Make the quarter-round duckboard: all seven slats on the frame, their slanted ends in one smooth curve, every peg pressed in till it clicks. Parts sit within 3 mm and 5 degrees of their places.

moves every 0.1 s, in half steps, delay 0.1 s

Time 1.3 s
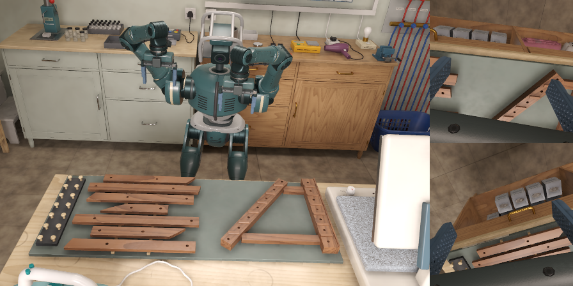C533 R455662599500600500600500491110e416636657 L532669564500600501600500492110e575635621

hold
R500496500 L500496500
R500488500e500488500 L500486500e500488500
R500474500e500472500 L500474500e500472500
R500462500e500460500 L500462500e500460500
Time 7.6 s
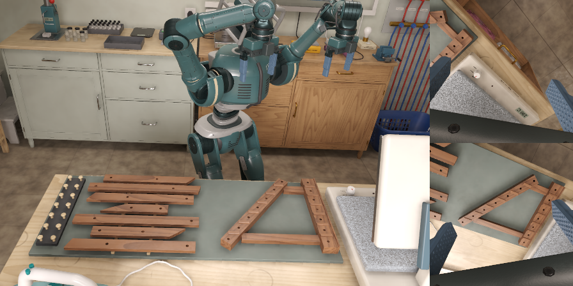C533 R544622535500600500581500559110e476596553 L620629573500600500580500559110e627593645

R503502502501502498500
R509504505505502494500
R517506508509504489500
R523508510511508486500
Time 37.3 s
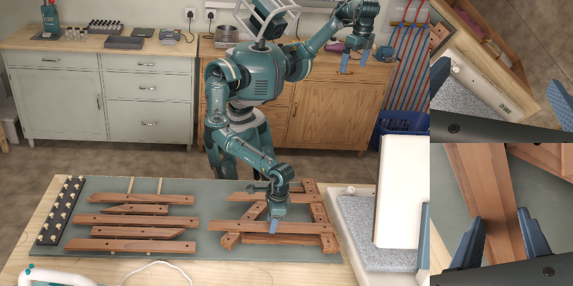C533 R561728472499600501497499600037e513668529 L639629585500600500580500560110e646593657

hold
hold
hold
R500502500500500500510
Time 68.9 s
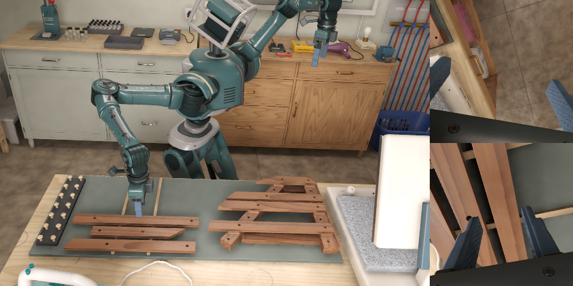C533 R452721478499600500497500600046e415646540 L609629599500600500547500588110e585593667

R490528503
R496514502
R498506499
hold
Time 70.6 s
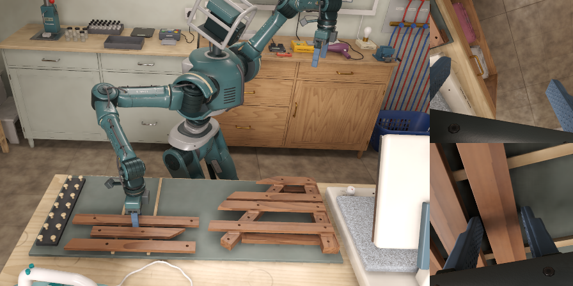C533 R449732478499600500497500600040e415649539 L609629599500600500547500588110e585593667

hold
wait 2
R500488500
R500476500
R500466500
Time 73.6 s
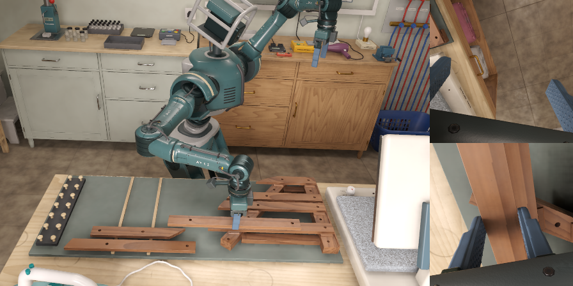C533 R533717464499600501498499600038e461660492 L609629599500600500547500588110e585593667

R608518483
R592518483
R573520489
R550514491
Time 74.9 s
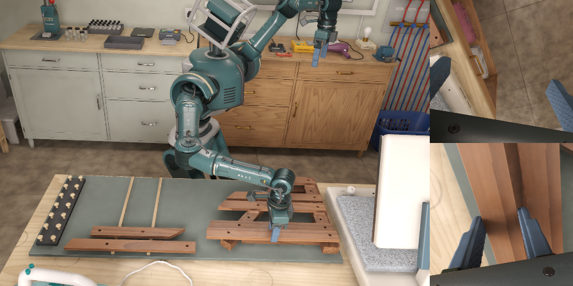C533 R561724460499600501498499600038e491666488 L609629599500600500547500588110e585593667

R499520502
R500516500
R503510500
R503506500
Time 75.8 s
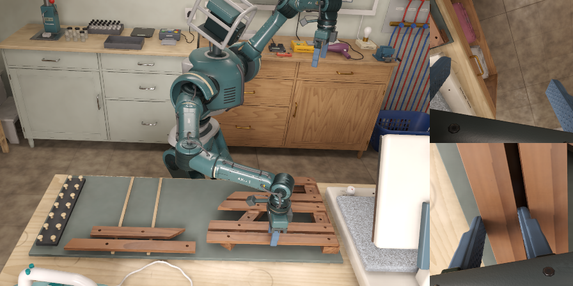C533 R561728460499600501498499600038e492668488 L609629599500600500547500588110e585593667

R500496500
R500486500
R500474500
R500466500
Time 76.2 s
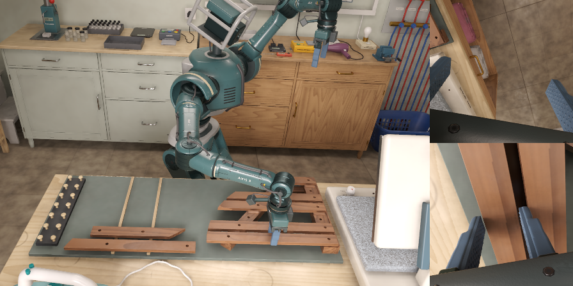C533 R561726460499600501498499600041e492668488 L609629599500600500547500588110e585593667

R484466500500510500500
R458470502500530500500
R432476502500552500505
R415486504500566500500
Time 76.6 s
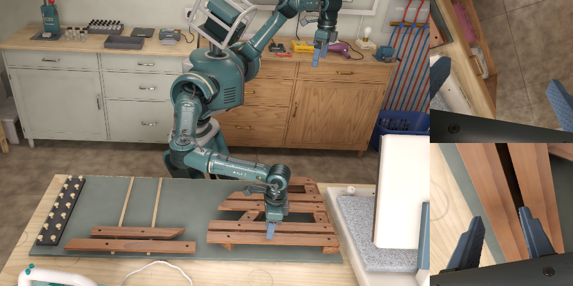C533 R555719460499600500512500599041e487666488 L610629599500600500547500588110e585593667

R408494504500572500500
R405496504500574500500
R405498504502574501500
R405500504503574500500
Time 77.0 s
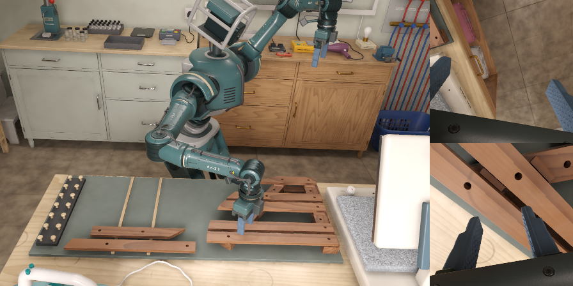C533 R536718461499600500560501580046e469662490 L609629599500600500547500588110e585593667

R405502504500574500500
R405500504500572500500
R405500504502572501500
R405500504502574501500e432478541
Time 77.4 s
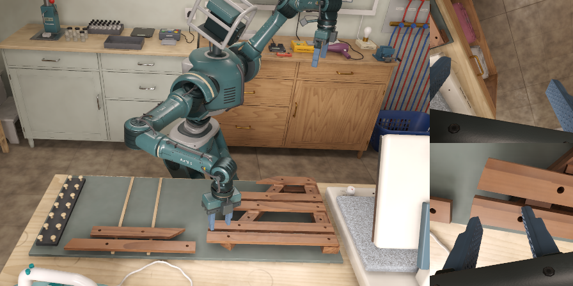C533 R515718462499600500593501538046e452657497 L609629599500600500547500588110e585593667

R406500502500574500500e437480544
R406500502500574500500e439480548
R404500503502574501500
R405500504500574500500
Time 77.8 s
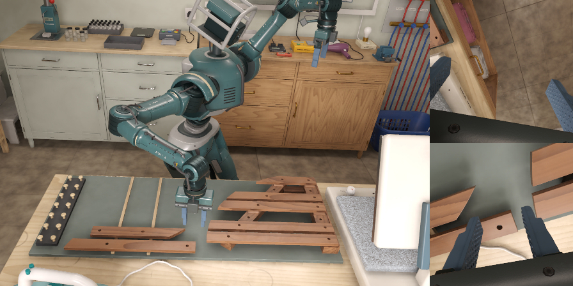C533 R495718462499600500599501484046e438652506 L609629599500600500547500588110e585593667

R405502504500574500500
R405506504500574500500
R404512503500572500500e464486548
R406516502500572500500e467494545
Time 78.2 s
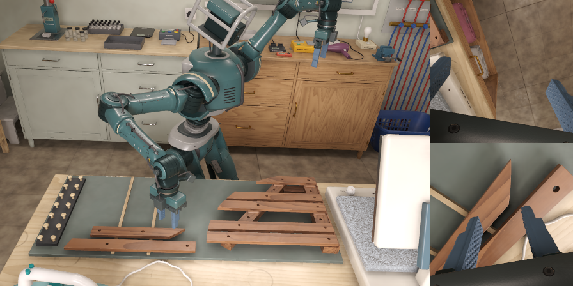C533 R475718463499600500576501435046e428646517 L609629599500600500547500588110e585594667

R406522502500574500500
R406528502502572501500
R413530503502566501500
R428526501500556500500
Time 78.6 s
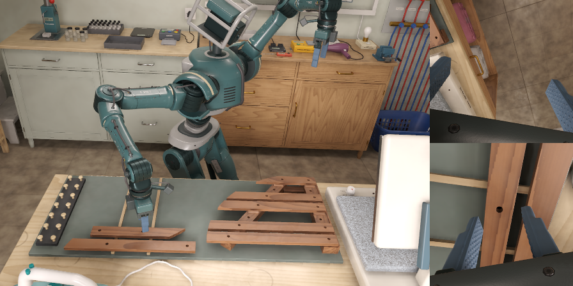C533 R455723464499600501532501405046e422645526 L609629599500600500547500588110e586593667

R445522502499542502500
R463516501499528502500
R479510501500516500500
R490504500500508500500
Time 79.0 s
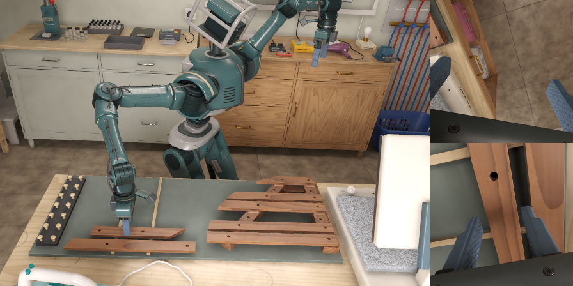C533 R444727465499600501504501400046e420644530 L609629599500600500547500588110e586593667

hold
R500500500
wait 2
R500508500
R501516498
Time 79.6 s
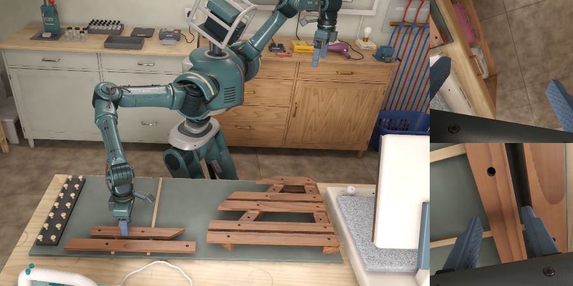C533 R444728465499600501502501400046e420644530 L609629599500600500547500588110e586593667

R501520498
R500518500
R500514500
R500508500
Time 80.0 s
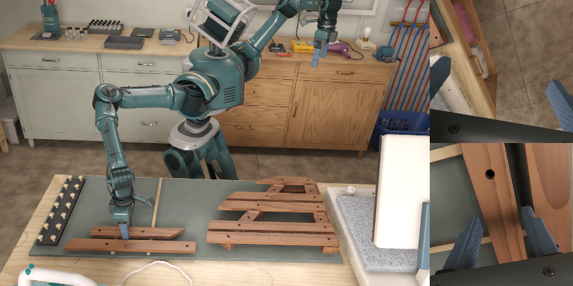C533 R444731464499600501502501400046e420645529 L609629599500600500547500588110e586593667

hold
hold
R500500500500500500490
hold
hold
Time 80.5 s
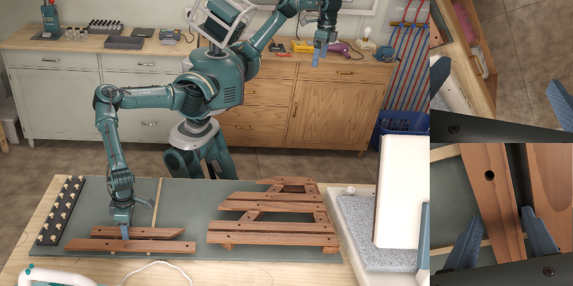C533 R444732464499600501503501400045e421646528 L609629599500600500547500588110e585593667

hold
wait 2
R500490500
R500478500e495502509
R500466500
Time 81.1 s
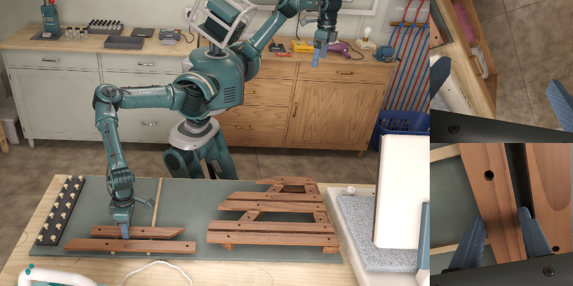C533 R444731464499600501503501400038e421645528 L609629599500600500547500588110e586593667

R504458501
R517450508
R536448516500494500500
R563452527500472500500
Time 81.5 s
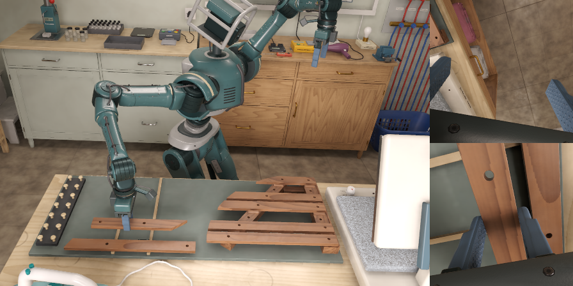C533 R446722465499600500503501400038e420644531 L609629599500600500547500588110e585593667

R584464536500448500500
R596478540501436498500
R597490541501432498500e509510479
R599498542501430498500
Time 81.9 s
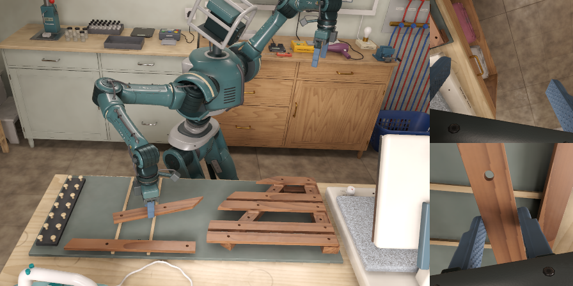C533 R464715473499600500539501408038e420641531 L609629599500600500547500588110e585593667

R599500542500430500500
R599500542500432500500
R600498541501432498500
R602498542501432498500
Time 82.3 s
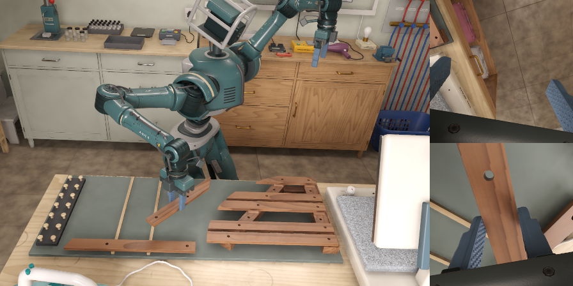C533 R485715482499600500580501439038e424643524 L609629599500600500547500588110e585593667

R601500544501432498500e543530439
R599500542500430500500
R597500541500430500500
R599500542500432500500
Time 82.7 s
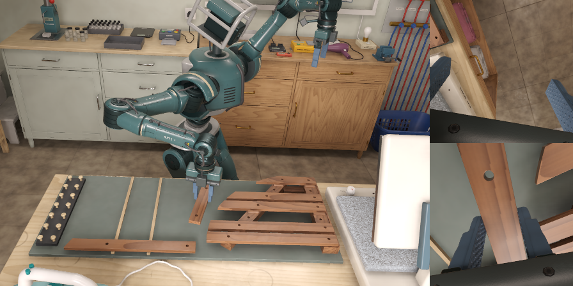C533 R506715491499600500599501487038e433648511 L609629599500600500547500588110e585593667

R601500544501432498500
R599500542501432498500
R600500541500432500500
R600498541500432500500
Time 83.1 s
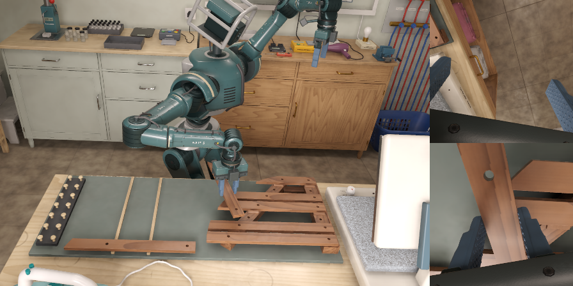C533 R528715500499600500593501536038e450656497 L609629599500600500547500588110e585593667

R600500541501430498500
R599502542501432498500
R599504542500432500500e618530483
R601506544500432500500e616524492
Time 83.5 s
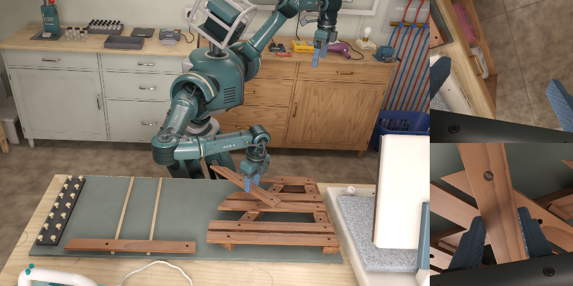C533 R549716508499600501564500577038e474665489 L609629599500600500547500588110e585593667

R600510541500432500500e611520501
R597516541500432497500
R591518539500436497500
R578518534501452498500
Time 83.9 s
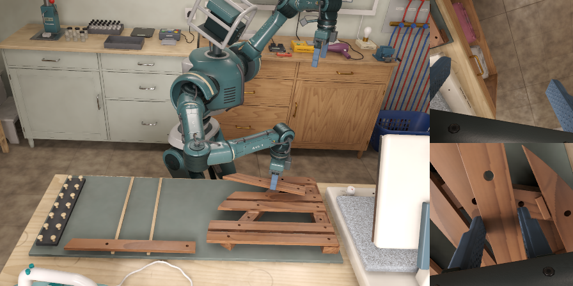C533 R570719517499600500518500598038e498669489 L609629599500600500547500588110e585593667

R561516526500468500500
R540512517498484499500
R525508510
R513504506
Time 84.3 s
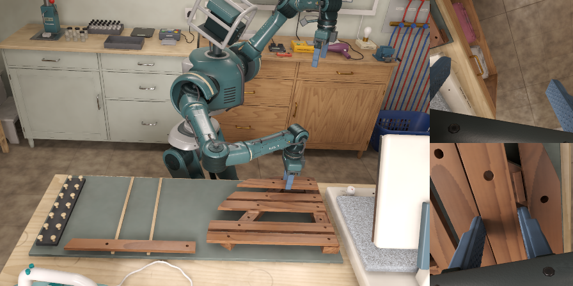C533 R582722522499600500498500600038e512672493 L610629599500600500547500588110e585593667

hold
hold
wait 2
R500506500
R499514502
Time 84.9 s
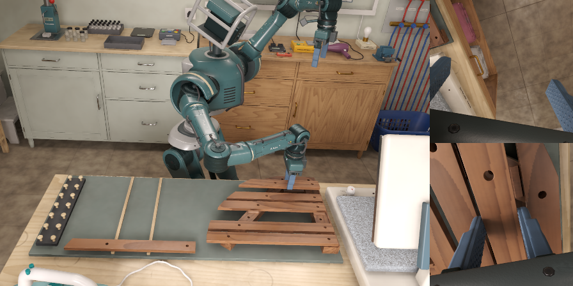C533 R583722523500600500498500600038e514673493 L609629599500600500547500588110e585593667

R499520502
R500520500
R503516500
R503512500
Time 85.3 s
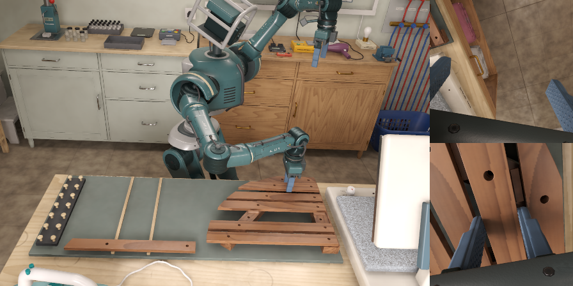C533 R583726523500600500498500600038e513674494 L609629599500600500547500588110e585593667

R502508501
R500504500
R500502500
hold
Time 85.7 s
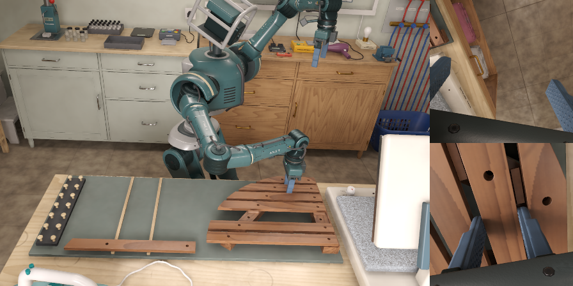C533 R583728523500600500498500600038e514675494 L609629599500600500547500588110e585593667

hold
R500502500502498501503
hold
R500496500500500500500
R500484500
R500474500
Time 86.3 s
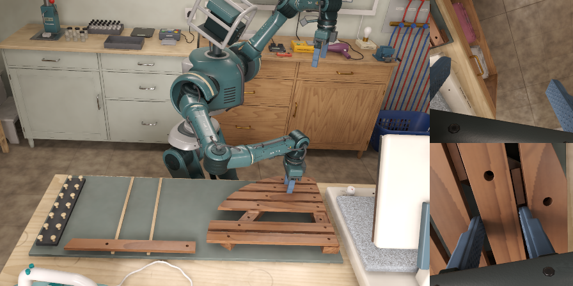C533 R583728523499600501497499600041e514675494 L609629599500600500547500588110e585593667

R500468500
R486466492
R463468479
R438476466500500500506
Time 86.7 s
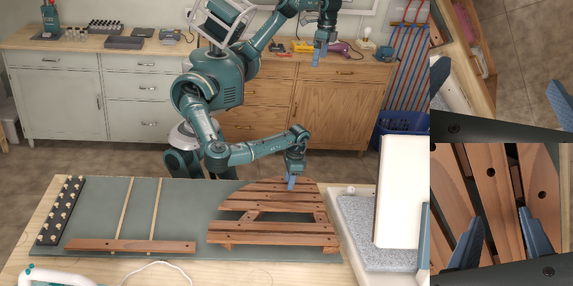C533 R582722522499600501498499600041e513673493 L610629599500600500547500588110e585593667

R419486457e410480475
R409492451
R406496448
R404500450
